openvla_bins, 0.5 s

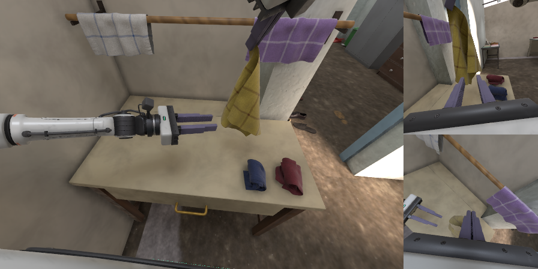R 129 -231 382, -11 8 99, 86 -49 14, 2. L 30 -40 506, 95 -6 32, 26 72 -64, 36. Base. Head 6 49. Camera 1358, 0 -66 -75

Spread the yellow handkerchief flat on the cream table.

128 128 128 128 128 128 0 139 114 131 128 170 177 72 128 128 128 128 128
